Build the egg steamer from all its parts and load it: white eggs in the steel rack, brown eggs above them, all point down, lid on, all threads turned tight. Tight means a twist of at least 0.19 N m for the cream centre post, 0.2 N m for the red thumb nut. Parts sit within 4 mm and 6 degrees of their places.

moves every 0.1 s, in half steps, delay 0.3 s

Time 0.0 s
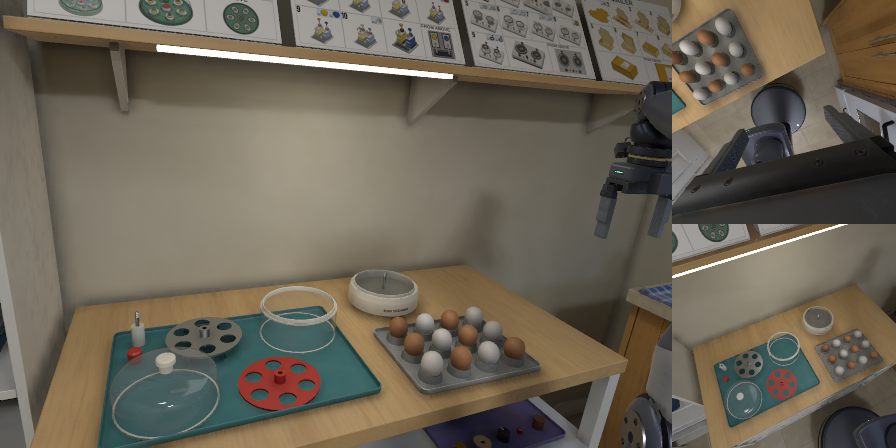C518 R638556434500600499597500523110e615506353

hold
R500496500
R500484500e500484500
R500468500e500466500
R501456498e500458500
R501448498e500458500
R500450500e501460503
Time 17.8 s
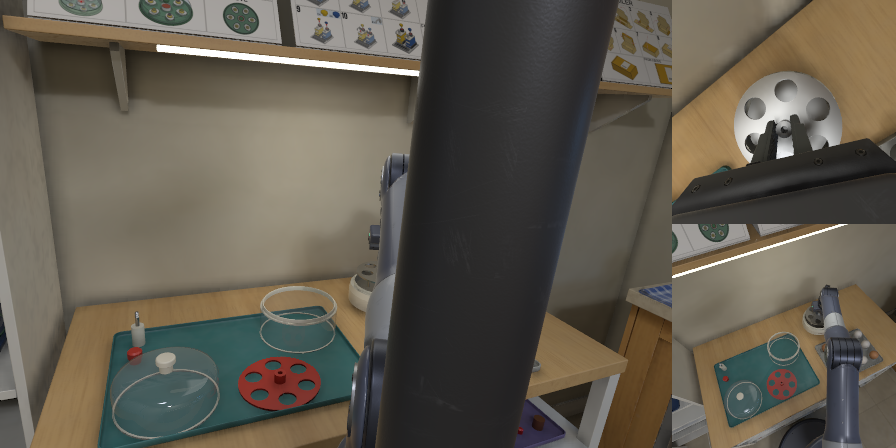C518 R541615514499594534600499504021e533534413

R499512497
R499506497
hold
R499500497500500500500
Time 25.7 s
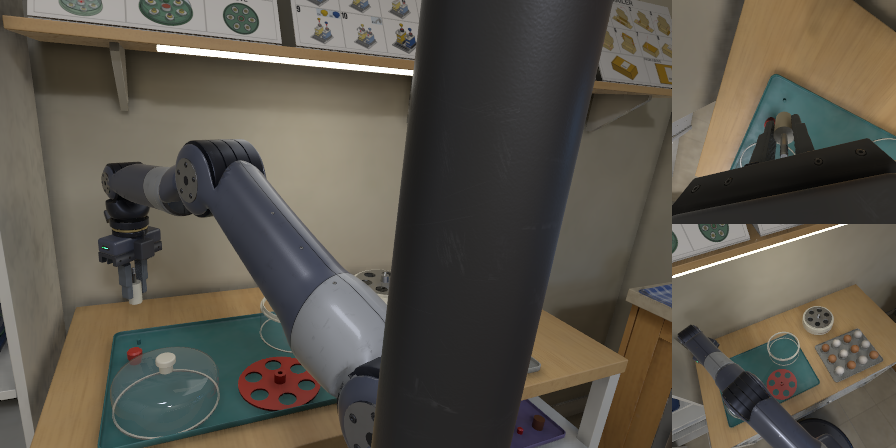C518 R405608443500600500540500592024e465530386

B497491499
B494480498
B491470498
B488460497
B486453496
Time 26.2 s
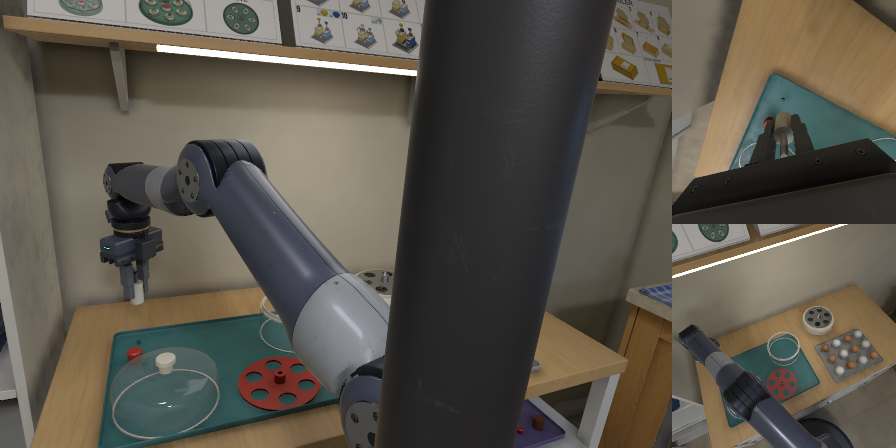C518 R406608444500600500540500592024e467530387

B484447496
B481440495
B481438495
B480436495
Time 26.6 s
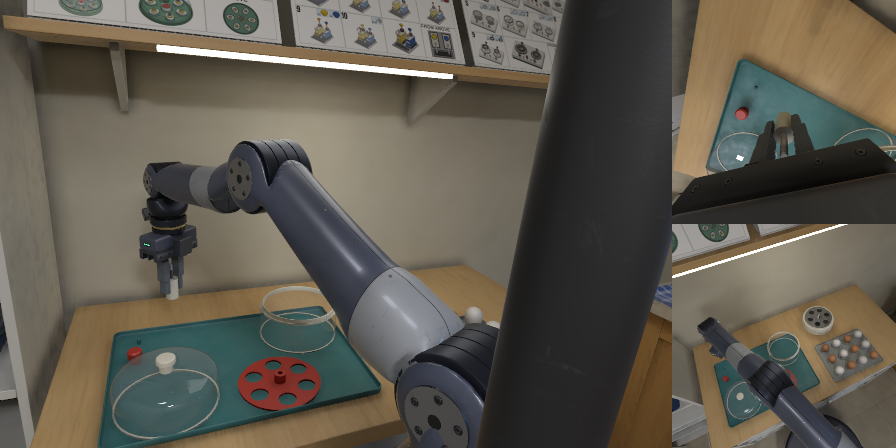C518 R424608452500600500541500591024e483530394

B480437495
B480437495
B482441495
B484447496
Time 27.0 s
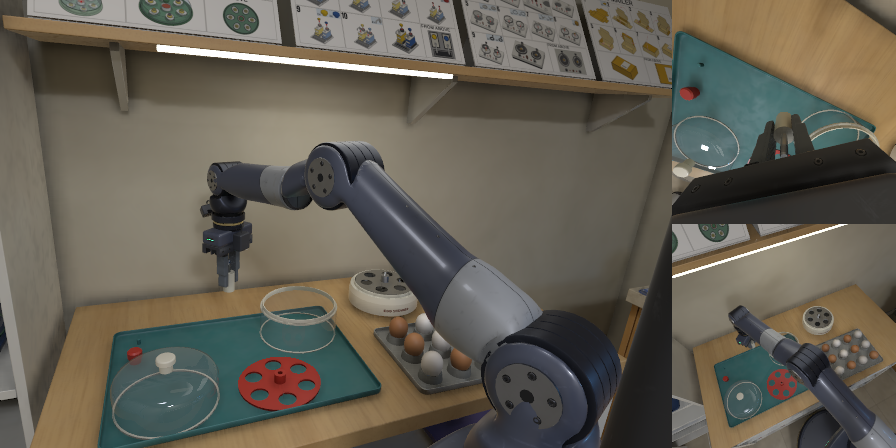C518 R451608465500600500542500591024e510530406

B486455496
B489462497
R499498497 B491470498
B494480498
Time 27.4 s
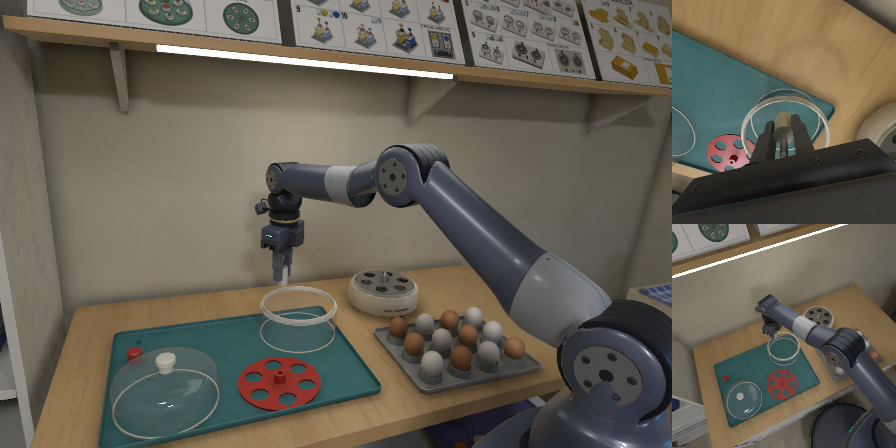C518 R479608476500600499544501590024e536530417

B497492499
hold
hold
hold
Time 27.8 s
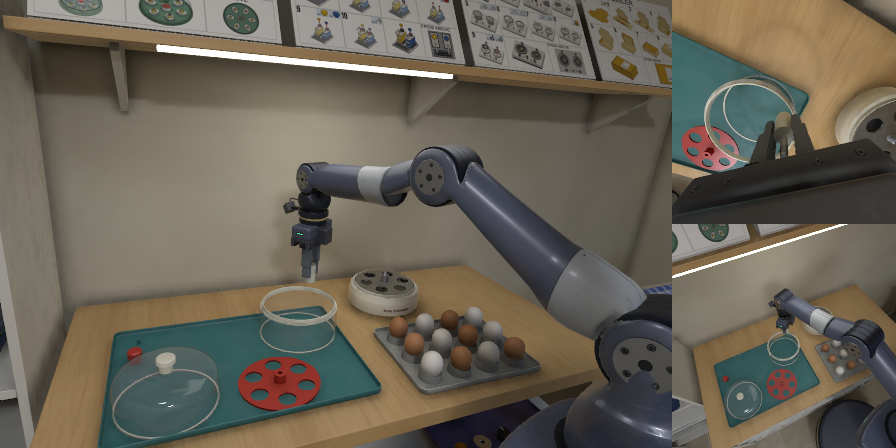C518 R493608482500600499544501590024e549531422

hold
R523484511500472500500
R545474526500444500500
R564476537500424500500
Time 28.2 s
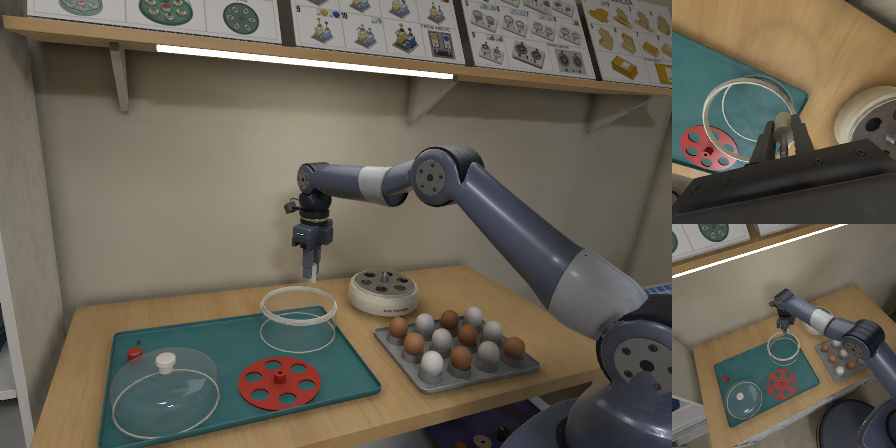C518 R492608482500600500544500590024e550531422

R569490540500414500500
R573498545500406500500
R573500545502406501500
R574502543503406499500
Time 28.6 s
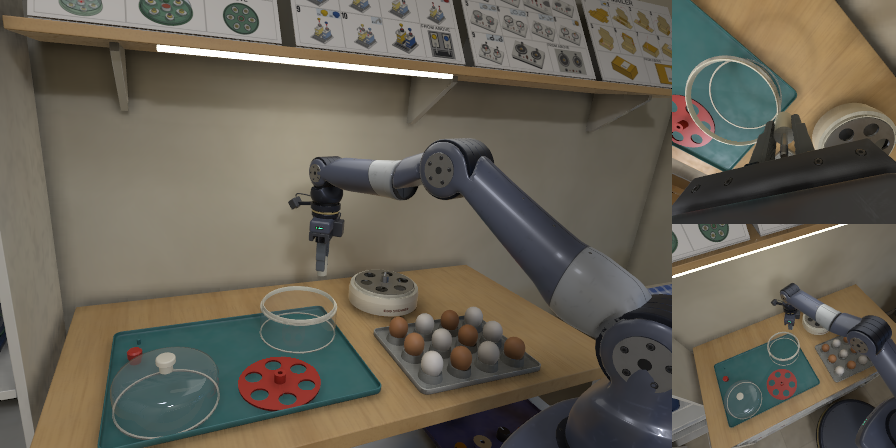C518 R500604487500600499511501599024e554527424

R573504542501408498500
R572504544501408498500
R572506544500406500500
R573506542500406500500
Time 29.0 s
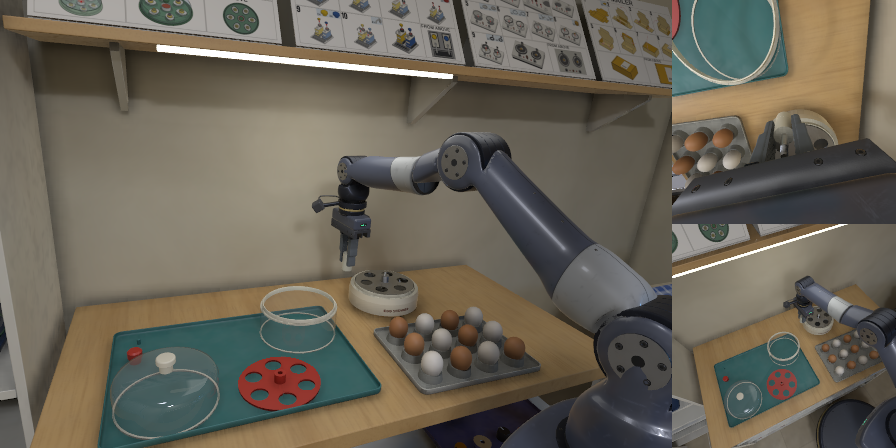C518 R516604497500600500443500582024e562525429

R571510541500410500500
R560514537502422501500
R543518525502442501500
R525512512501466498500
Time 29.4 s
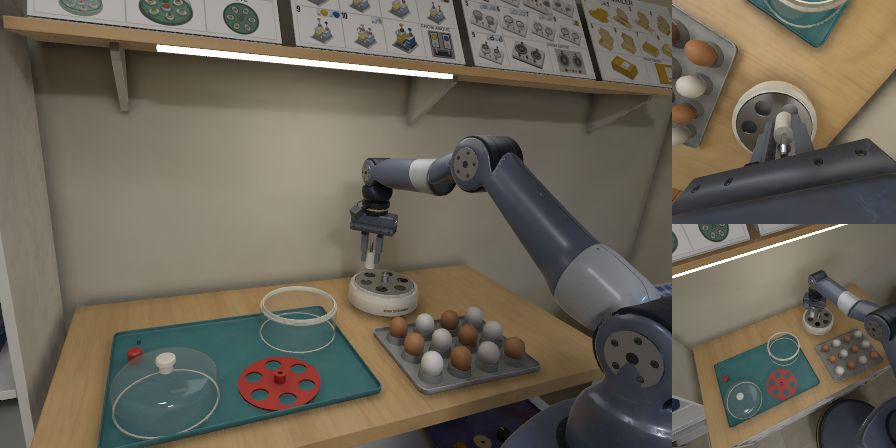C518 R531606507500600499404500527024e569527434

R510502503
hold
hold
hold
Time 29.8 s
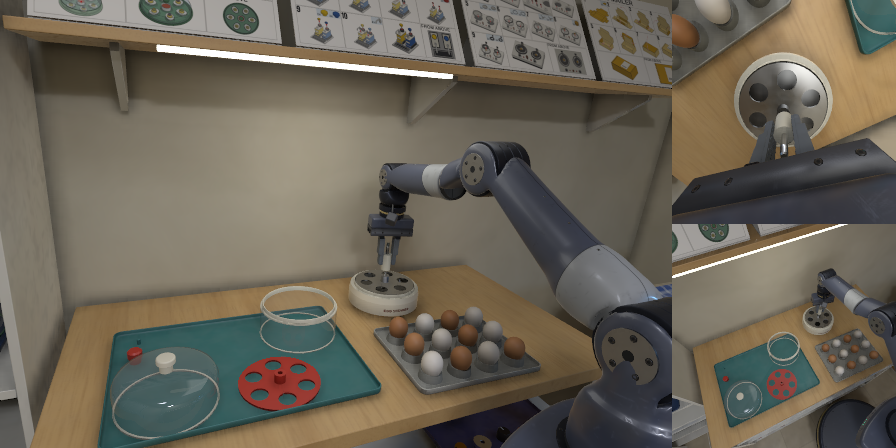C518 R541610513500600500401500483024e574529437

hold
R501500494
R502502492
R502504492
R502506497
R501508498
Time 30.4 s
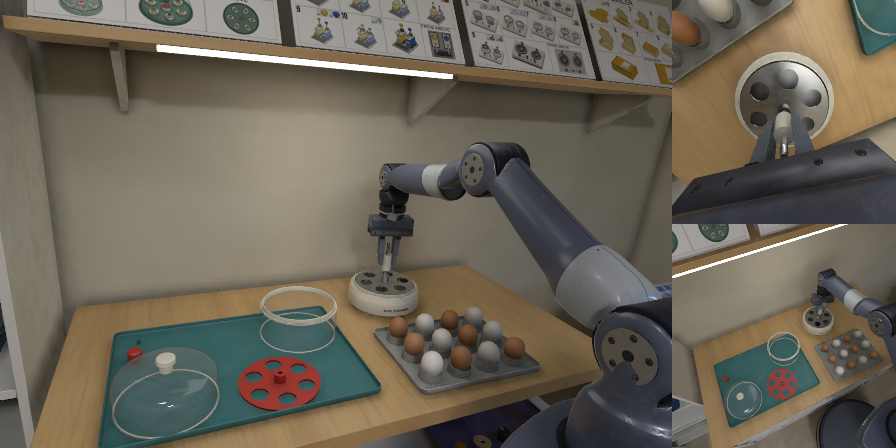C518 R541610513501600500402501483024e574529437

R501508498
R501508498
R501508498
R502504497
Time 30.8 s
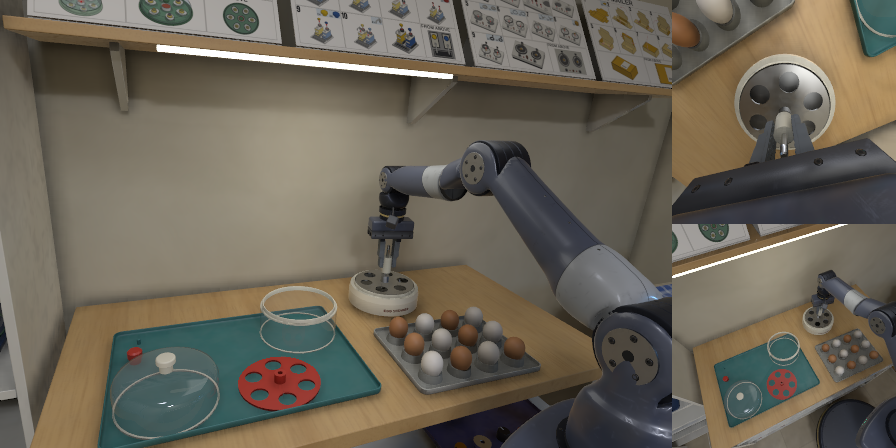C518 R541611512501600500402501483024e574529437

hold
hold
R502504497499544502500
R502504497499592502500
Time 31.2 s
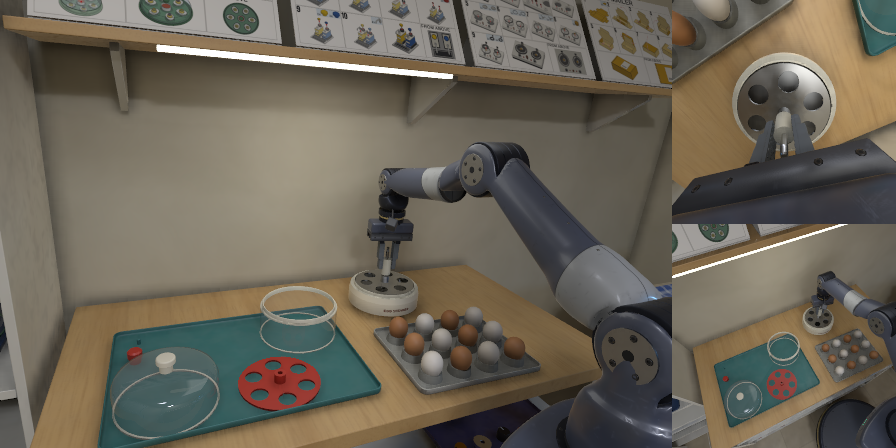C518 R541612512500600500402500483024e574529437

R502504497499612502500
R502504497499614502500
R502504497499612502500
R502504497499614502500
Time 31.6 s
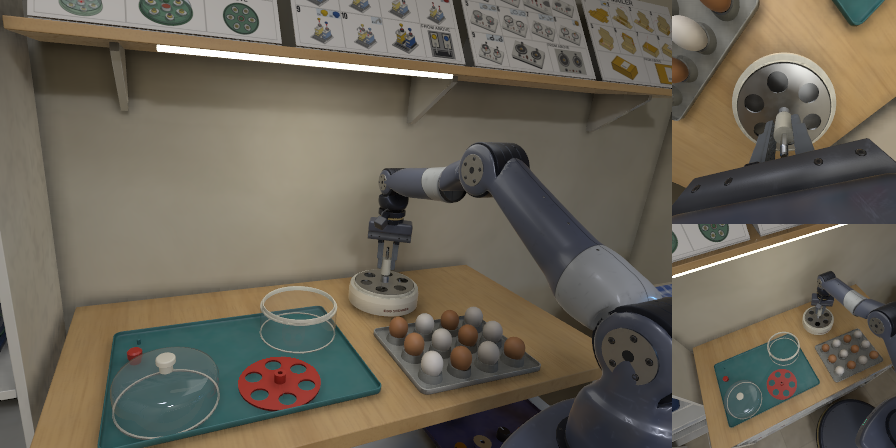C518 R541613512500600500403500525024e574529438

R502504497499614502500
R502504497499612502500
R502504497501612503500
R502504497501614503500
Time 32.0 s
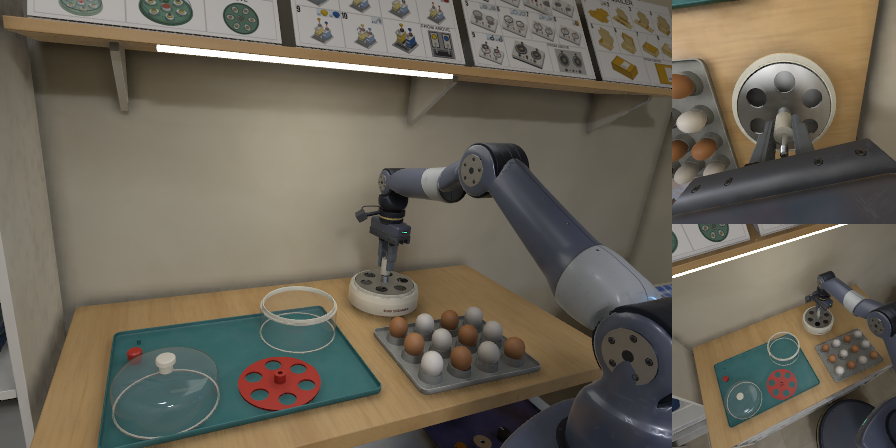C518 R541613512500600500454500589024e574530438

R503504495499612502500
R505504496500612500500
R505504496500612500500
R503504495499612502500
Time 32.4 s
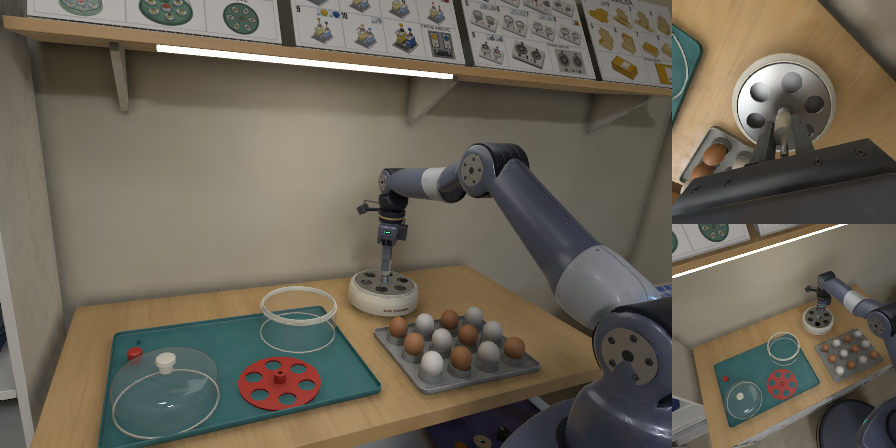C518 R541613512500600500535500594024e574530438

R503504495499612502500
R503504495500612500500
R503504495500614500500
R503504495501612503500
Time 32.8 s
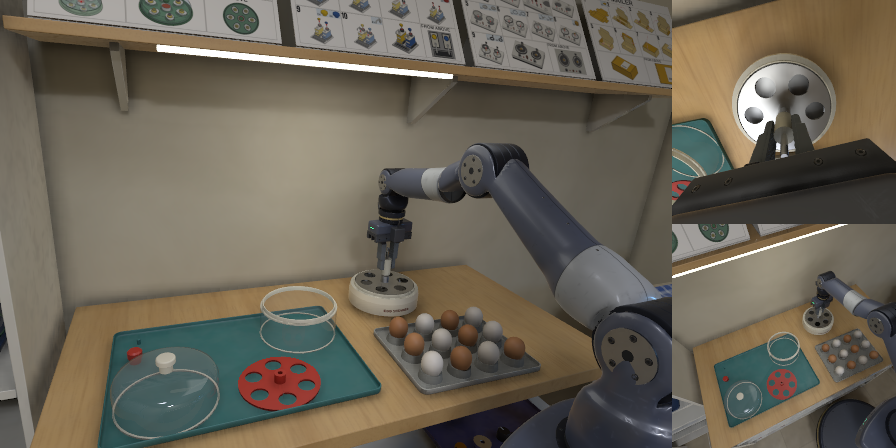C518 R541613513500600500593500538024e574530438

R503504495502612501500
R503504495500614500500
R503504495500612500500
R503504495500614500500
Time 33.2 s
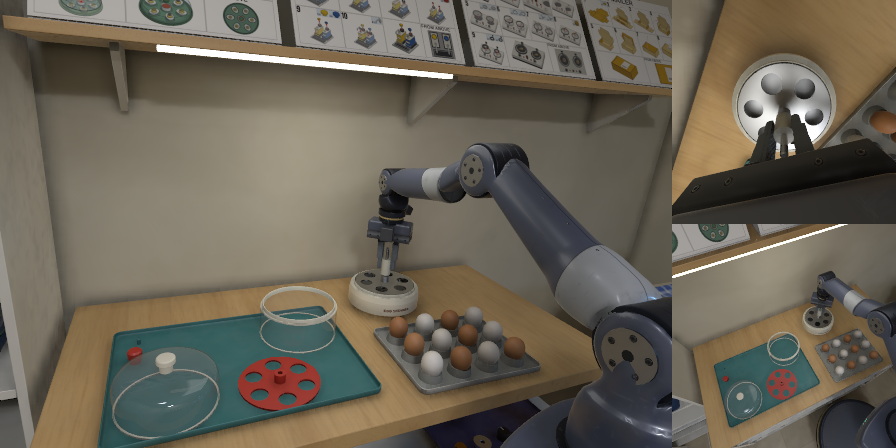C518 R541613513500600500590500457024e574530438

R503504495500610500500
R503504495502610501500
R501504494502612501500
R501504494500614500500
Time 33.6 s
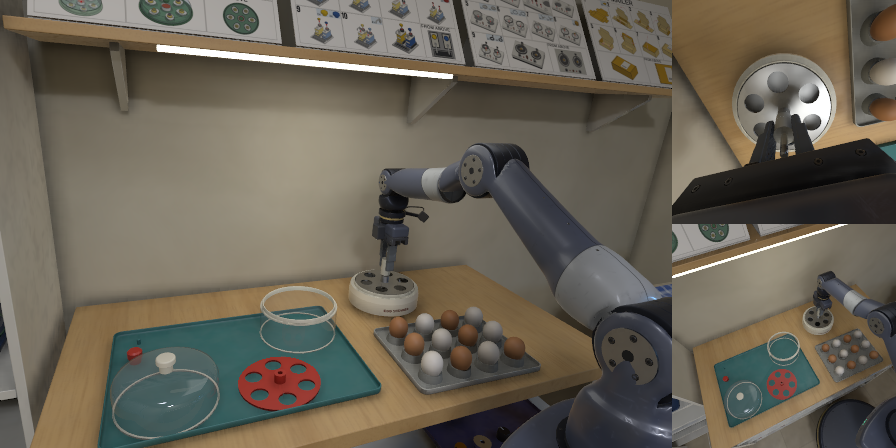C518 R541613512501600500528500404024e574530438

R501504494500612500500
R502504497502604501500
R502504497502564501500
R502504497500524500511
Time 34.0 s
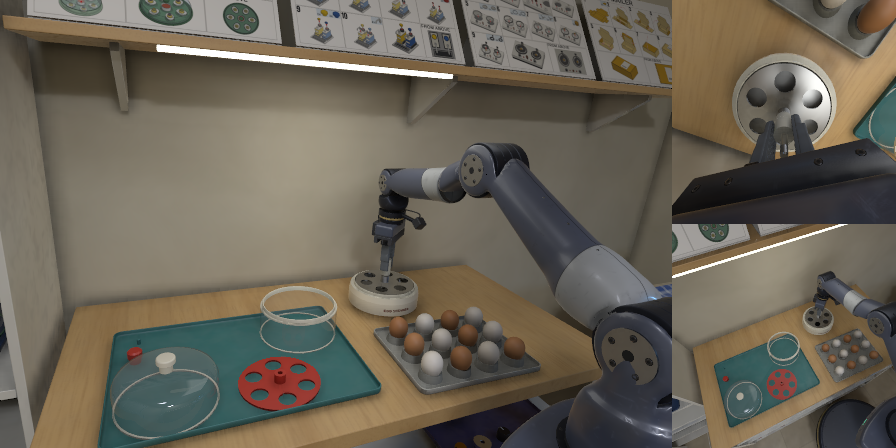C518 R541613512501600500447500415024e574530438

hold
hold
R501498498502500501500
R501498498502492501500
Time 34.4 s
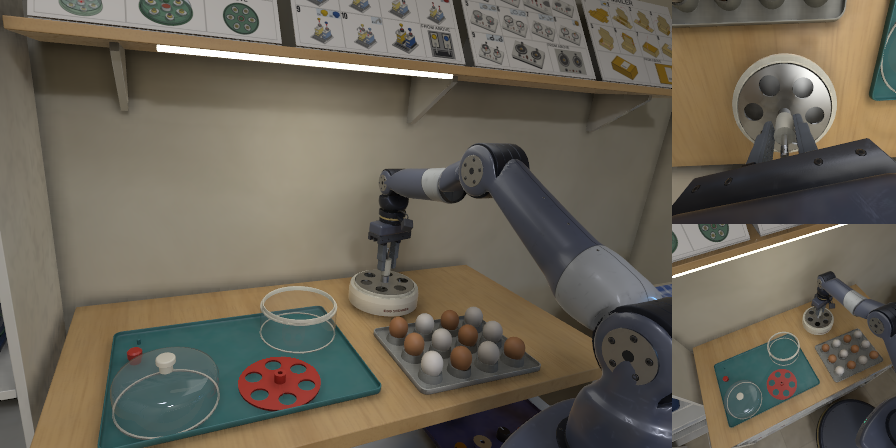C518 R541613512501600499419500441033e574530438

R501498498500450500500
R501498498500406500500
R503498499500384500500
R503498499500380500500
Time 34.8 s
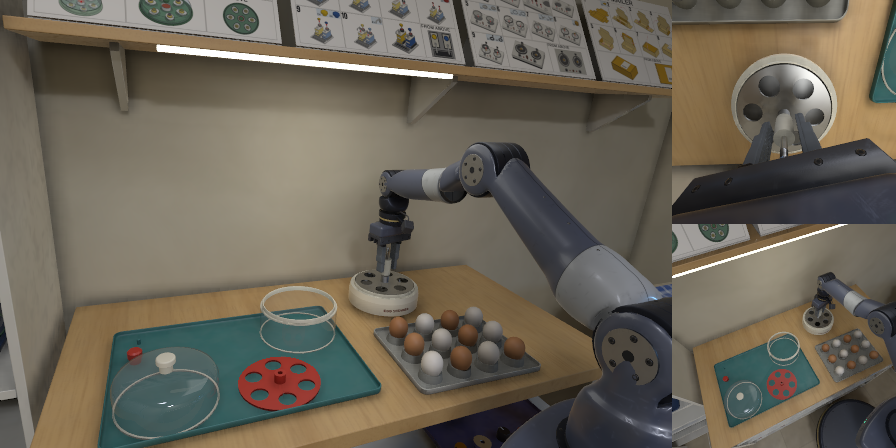C518 R541614512500600500423500436035e574529437

R503498499500380500500
R501498498500380500500
R500498500500380500500
R500498500500380500500
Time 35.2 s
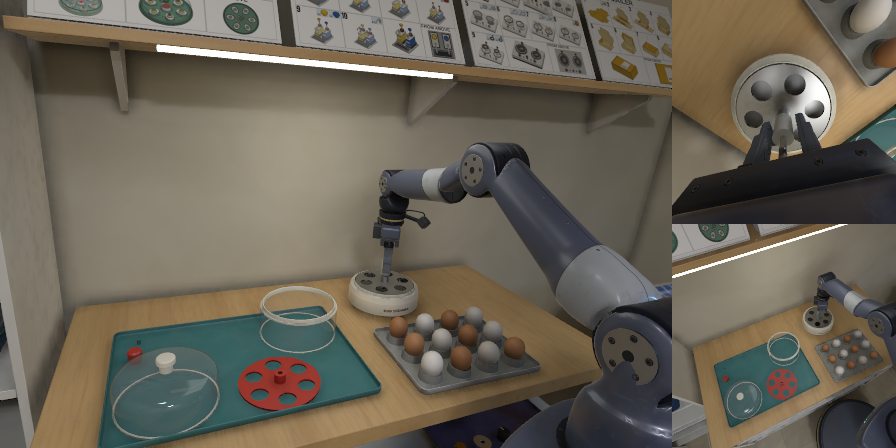C518 R541614512500600500498500400035e574529438

R501500498500382500500
R501498498500380500500
R501498498500382500500
R501498498500380500500
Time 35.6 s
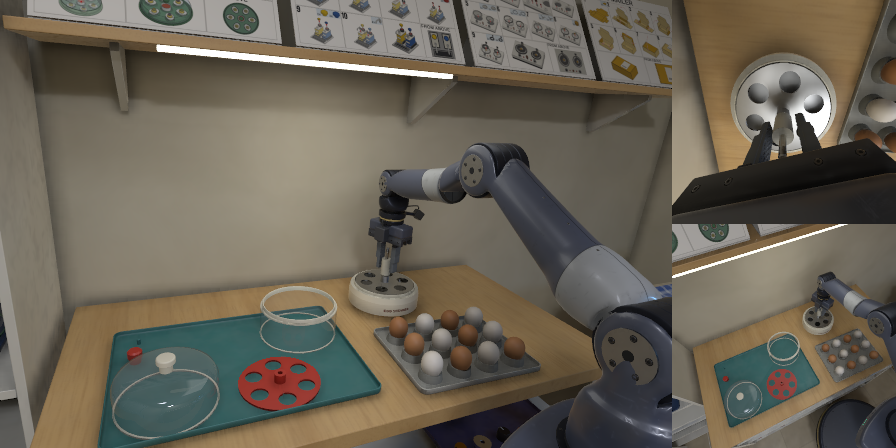C518 R541613512500600500577500437035e574530438

R501498498500380500500
R501498498500382500500
R501500498500382500500
R501500498502382501500
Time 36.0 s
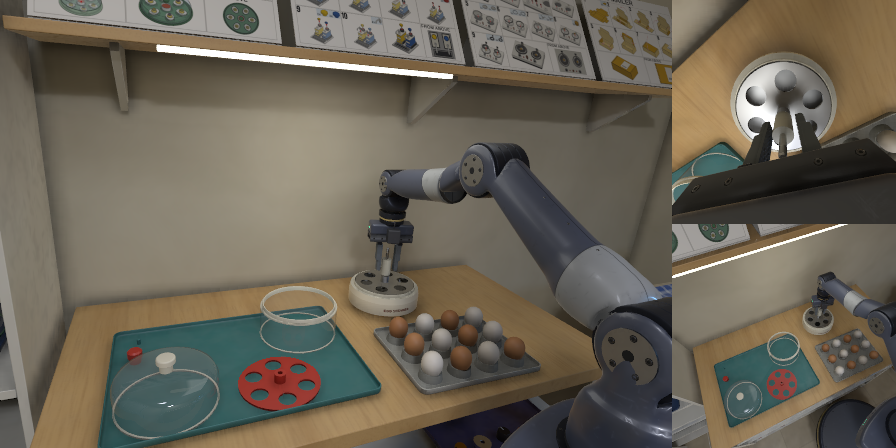C518 R541613512500600500598500521035e574530438

R501498498503382499500
R501498498501380498500
R499498497500380500500
R501498498500382500500
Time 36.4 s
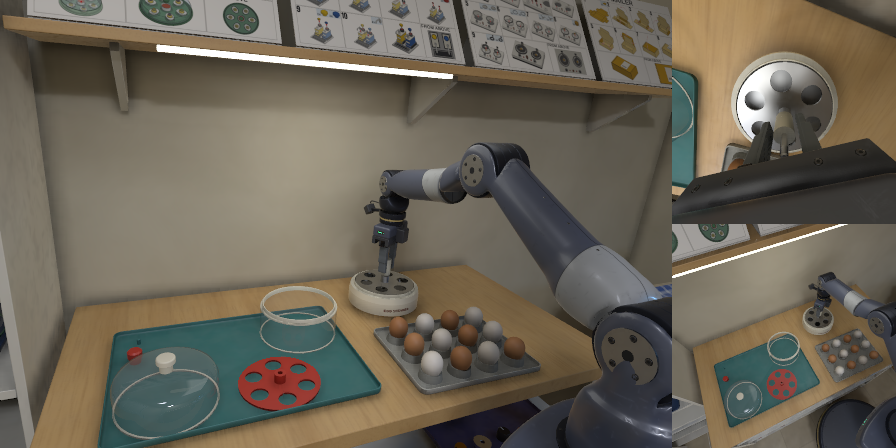C518 R541614512499600500545500589035e574530438

R503498499501380498500
R501498498501380498500
R502498497500382500500
R502498497500378500500
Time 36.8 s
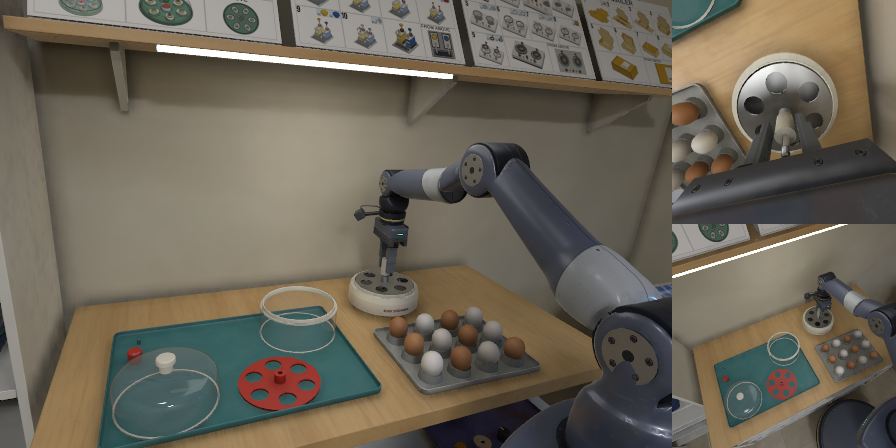C518 R541613512500600500458500591035e574529438

R501498498500380500500
R501498498500390500500
R503500499500432500500
hold
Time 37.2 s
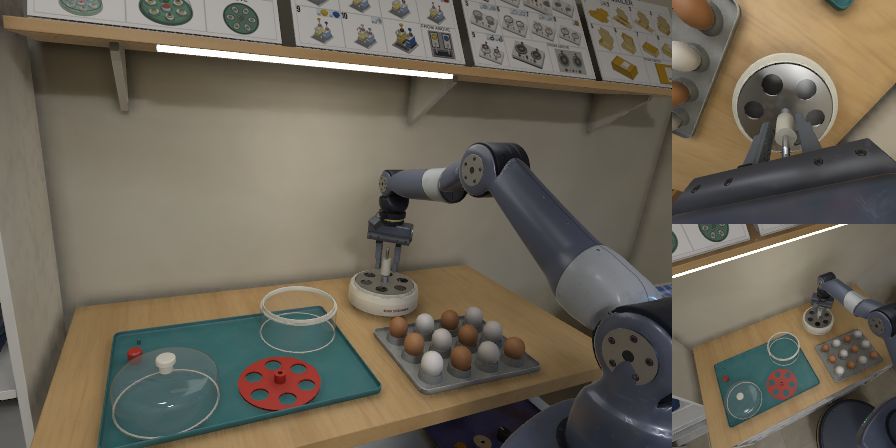C518 R541613512500600500403500522035e574529438

R501498498
hold
hold
hold
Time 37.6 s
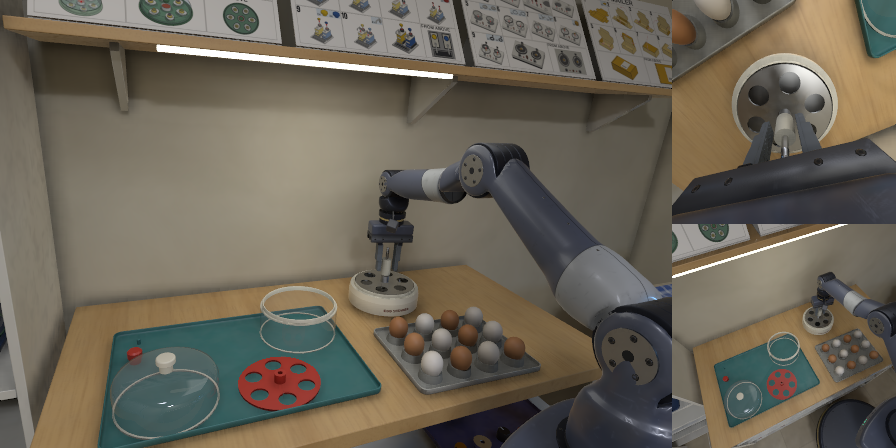C518 R541614512500600500402500481035e574530438

R501498498500500500466
hold
hold
hold
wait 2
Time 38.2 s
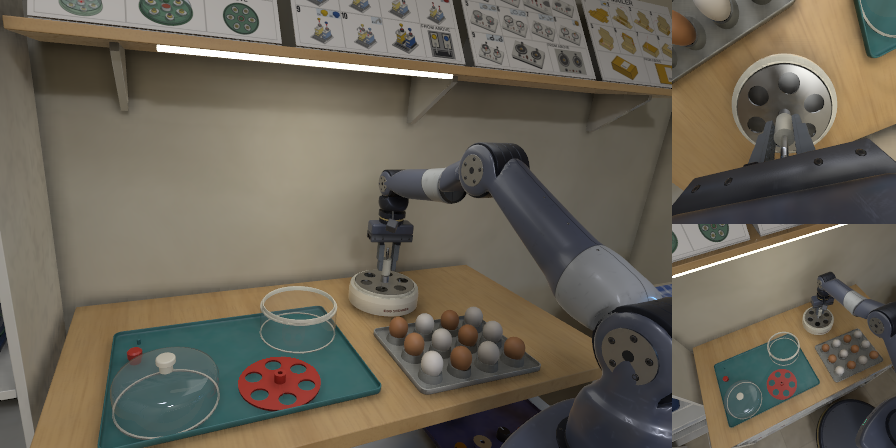C518 R541613512500600499402500482024e574530438

R501500498502524501500
R501500498502568501500
R501500498500600500500
R503500499500610500500
R503500499500610500500
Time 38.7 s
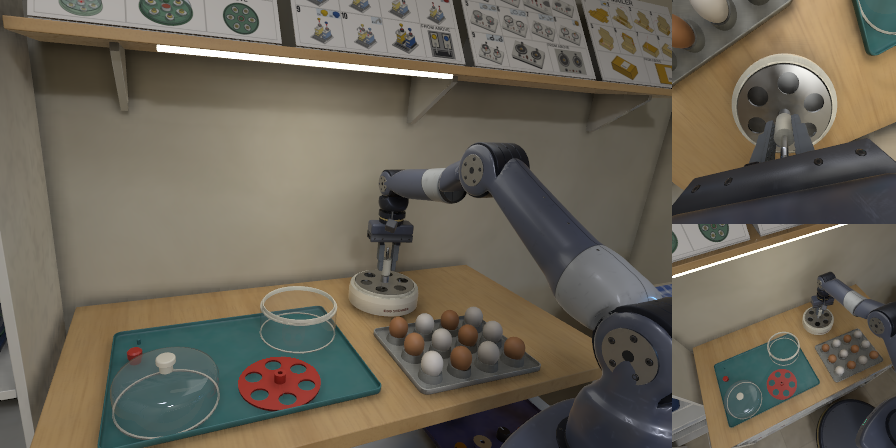C518 R541613512500600500401500489024e574529438

R503500499500612500500
R504500498500612500500
R504500498502612501500
R505500499502610501500
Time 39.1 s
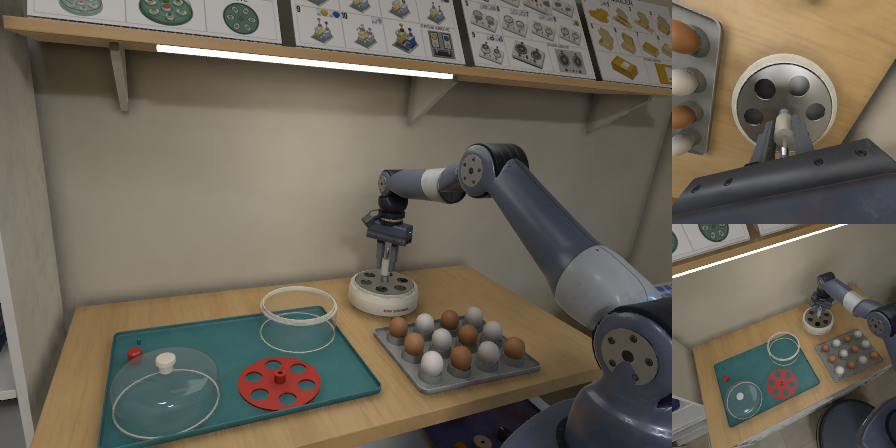C518 R541613512500600500421500562024e574530438

R506500497500612500500
R506500497500612500500
R505500496500612500500
R506500494500612500500
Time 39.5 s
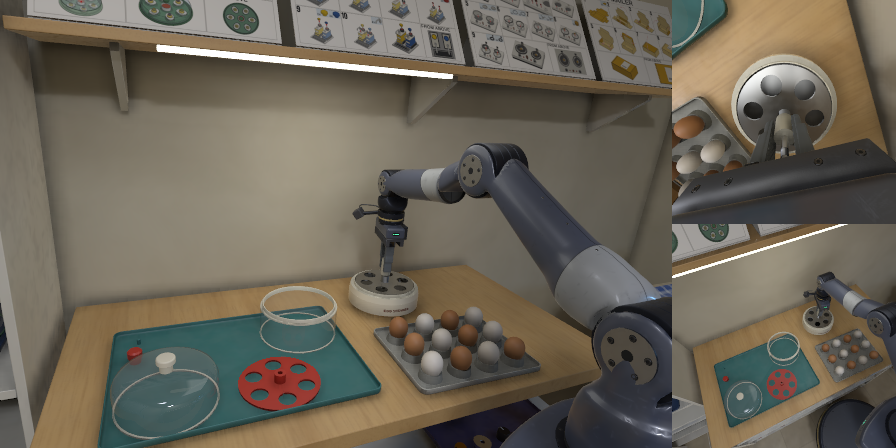C518 R540613512500600500493500600024e574530438

R506500494502612501500
R506500494500612500500
R504500493499610502500
R502500492499610502500
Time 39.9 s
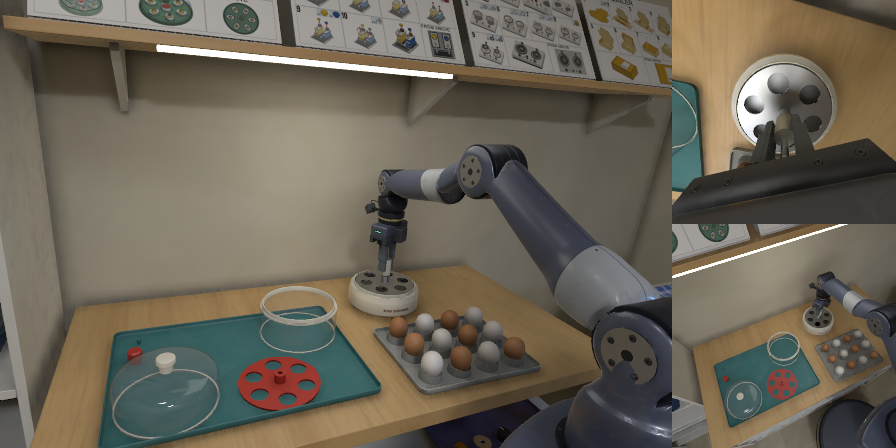C518 R541613513500600500569500572024e574530438

R501500494500610500500
R501500494500612500500
R501500494502610501500
R500500493502610501500
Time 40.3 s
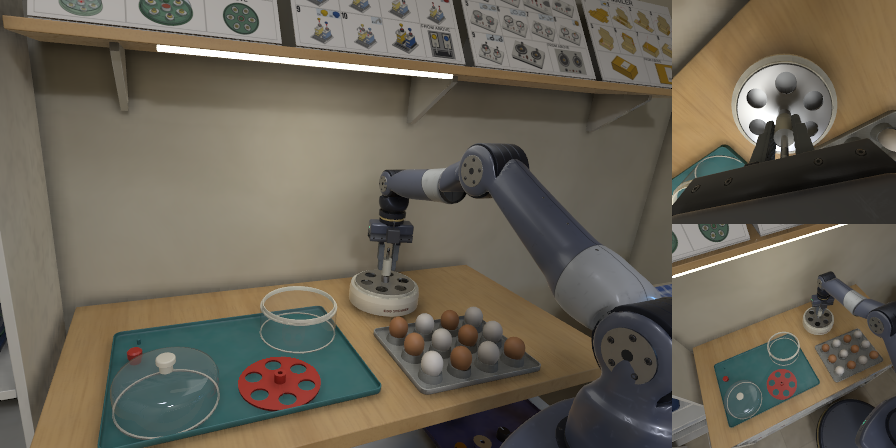C518 R541614513500600500600500497024e574530438

R500500493500610500500
R499500495500610500500
R499500495501612503500
R499500495501612503500
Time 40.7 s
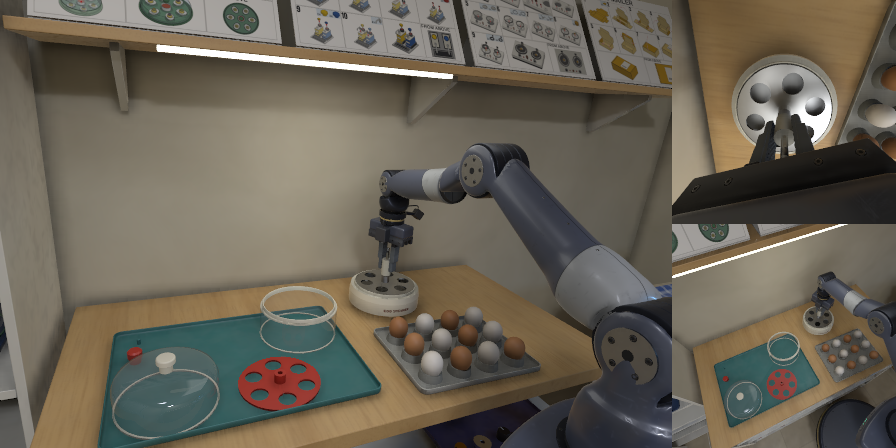C518 R542614513500600500564500423024e574530438

R498500496500610500500
R498500496500610500500
R498500496502612501500
R497500498502584501500
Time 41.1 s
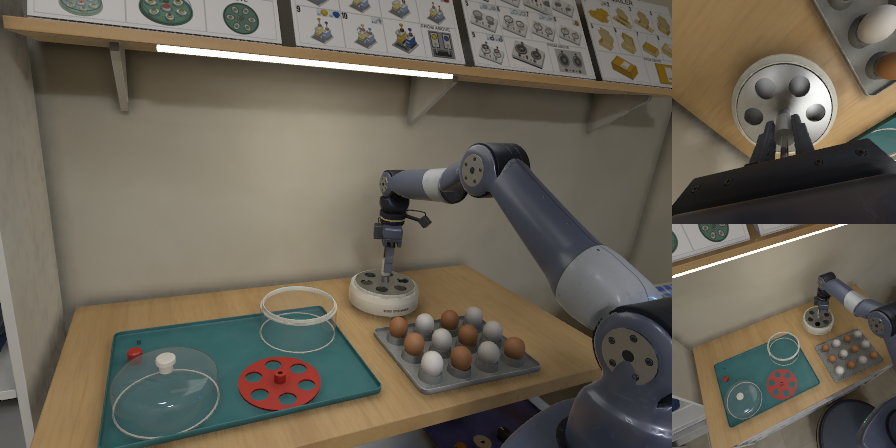C518 R542614512500600500486500401024e574529438

R498500499502540501500
R498500499502512501511
hold
hold
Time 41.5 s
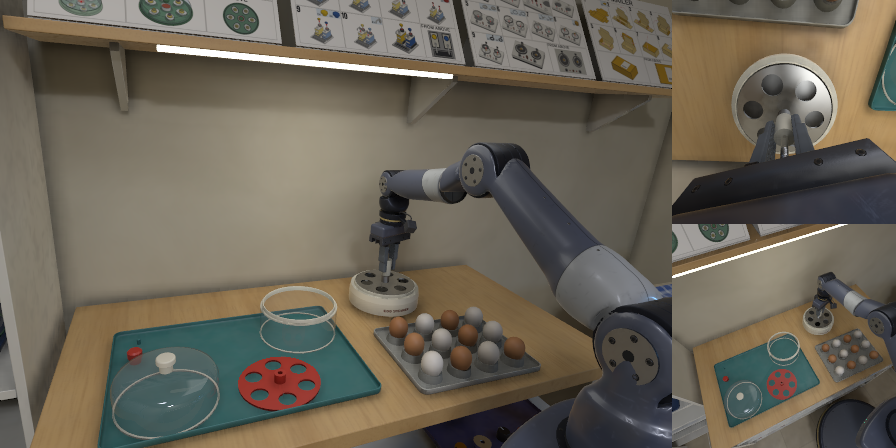C518 R541614512501600499422500438024e574530438

hold
R501496498500472500500
R503498499500424500500
R503498499500392500500
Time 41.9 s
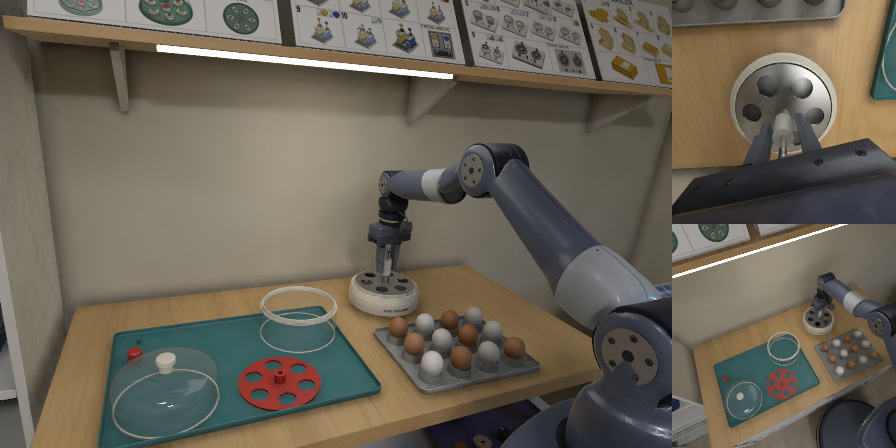C518 R541614512500600500419500442035e574530438

R503498499500384500500
R501498498500380500500
R501498498500380500500
R500498500500382500500
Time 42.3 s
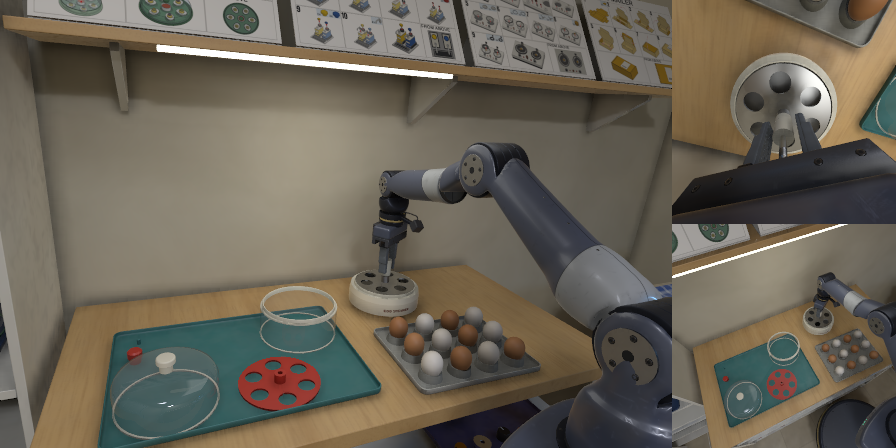C518 R541614512500600500455500411035e574529438

R500498500500384500500
R501500498500380500500
R501498498500378500500
R501498498500378500500
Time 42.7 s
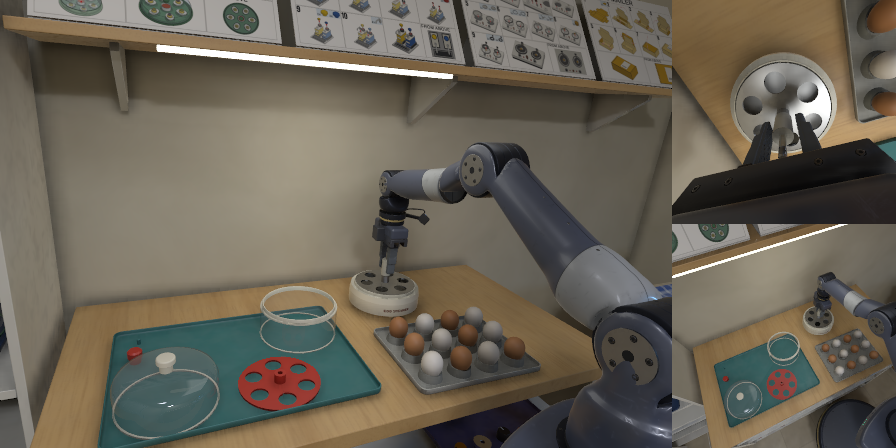C518 R541614512500600500542500409035e574530438

R501498498500382500500
R501500498500380500500
R501498498500380500500
R501498498500380500500
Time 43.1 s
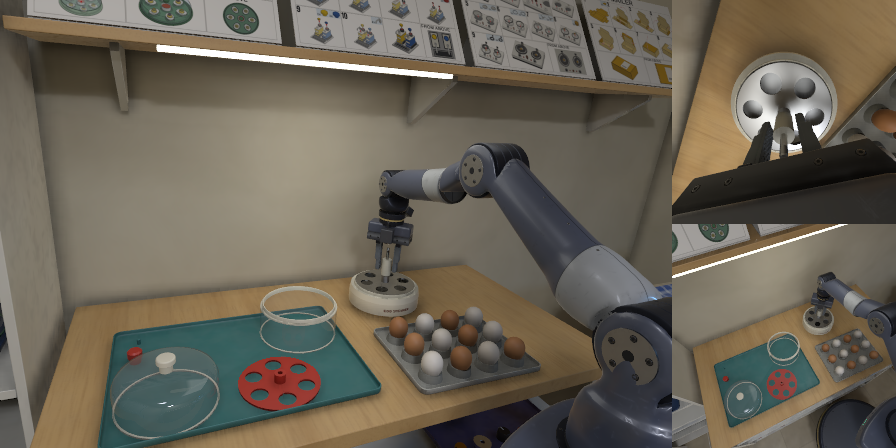C518 R541614512500600500597500476035e574530438

R501498498503382499500
R501498498503380499500
R501498498500380500500
R501498498500378500500
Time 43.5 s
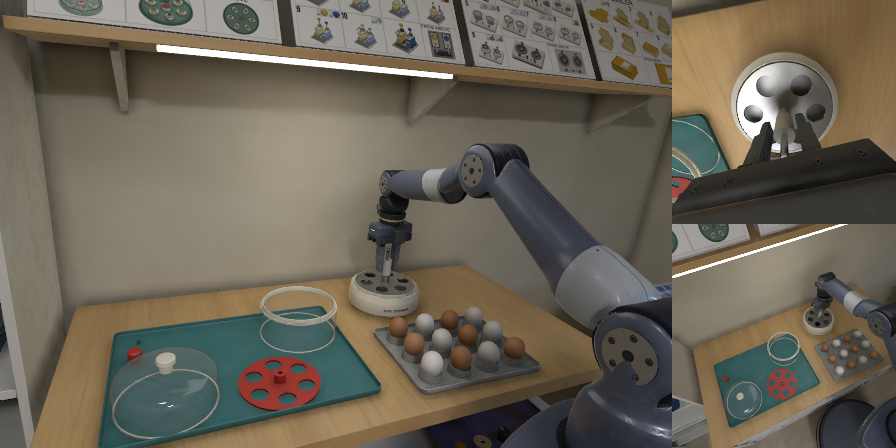C518 R541614512500600500579500561035e574530438

R501500498500380500500
R501498498501382498500
R501498498501380498500
R502498497500382500500
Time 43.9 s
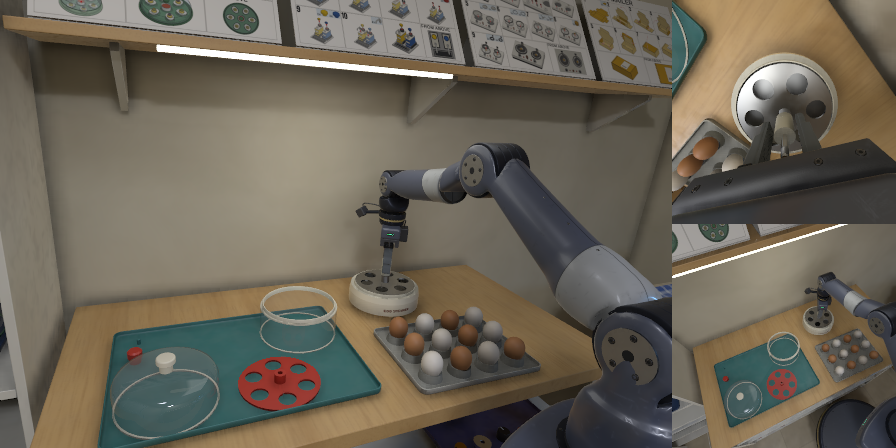C518 R541614512500600500501500600035e574529438

R502498497500380500500
R503498499500380500500
R501498498500380500500
R501500498500410500500
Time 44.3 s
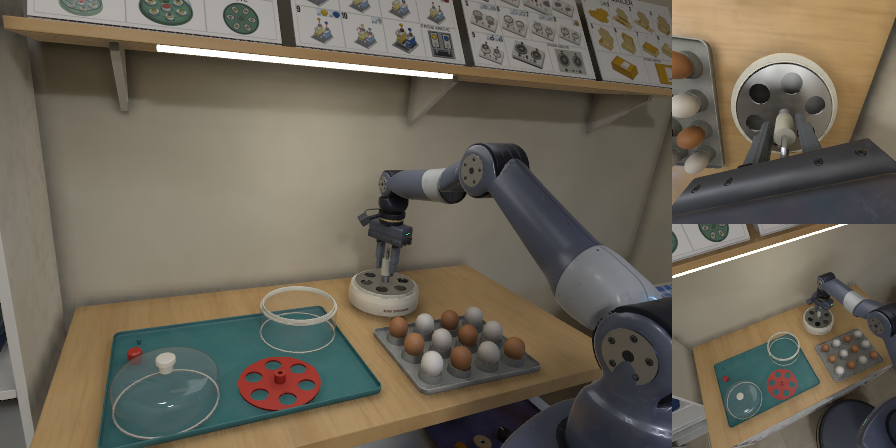C518 R541614512500600500422500563035e574530438

R501498498502458501500
R501498498502490501500
hold
R501498498500500500500
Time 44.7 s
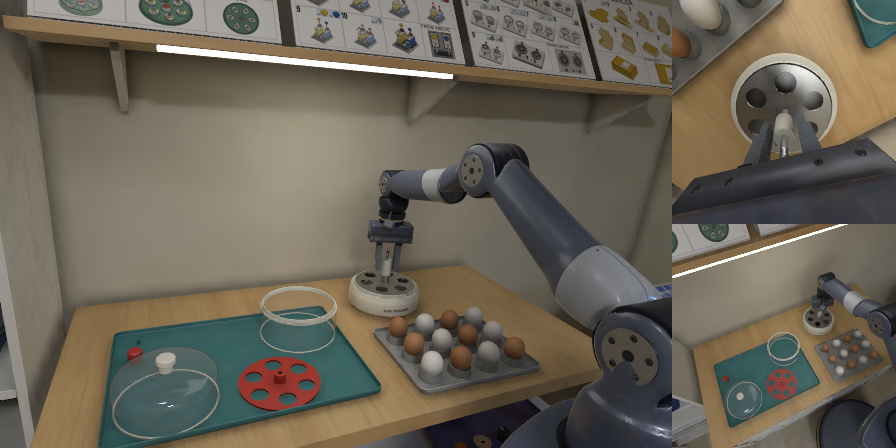C518 R541614512500600499401500486035e574530438

hold
R503498499500500500465
hold
hold
hold
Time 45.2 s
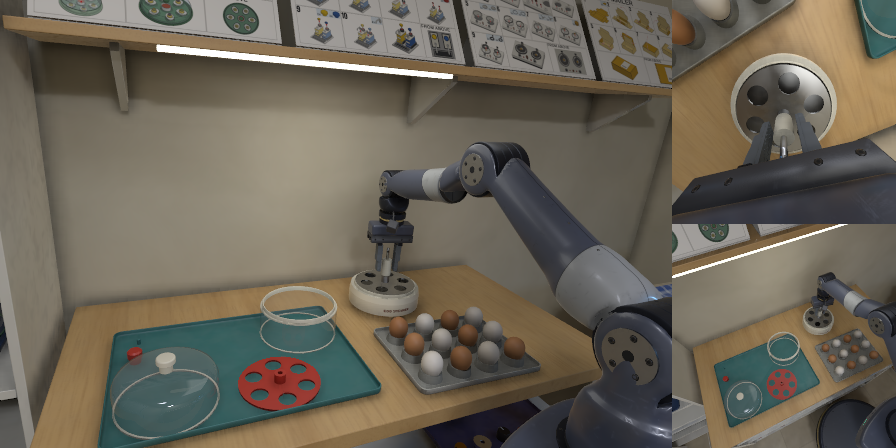C518 R541614512500600500402500481034e574529437

R501500498500526500500
R501500498500570500500
R501500498500600500500
R501500498500608500500
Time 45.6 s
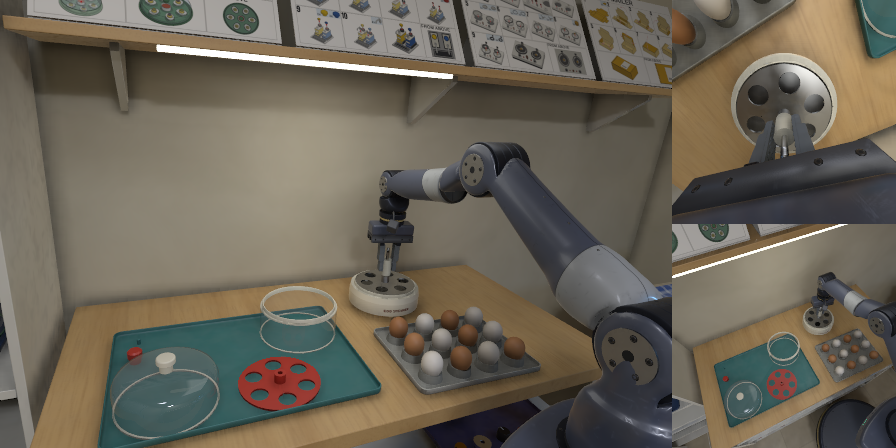C518 R541614512500600500401500483024e574529438

R501500498500612500500
R501500498499612502500
R501500498499610502500
R501500498499610502500
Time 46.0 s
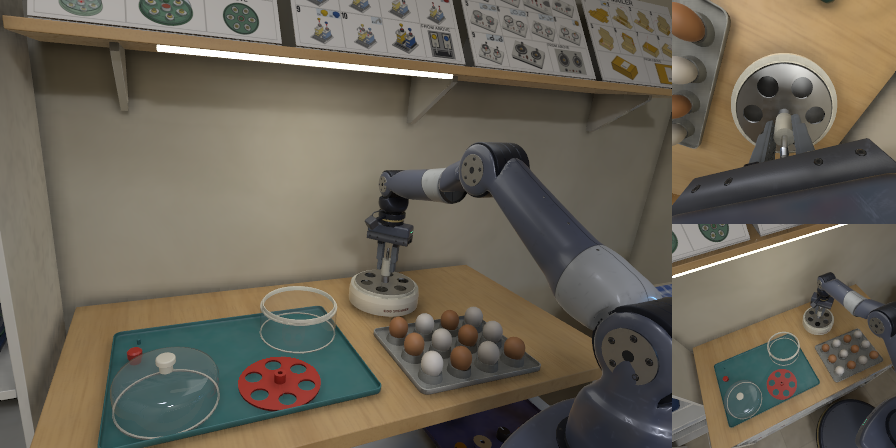C518 R541614512500600500416500554024e574529438

R503500499499610502500
R504500498499612502500
R504500498501614503500
R502500497501610503500
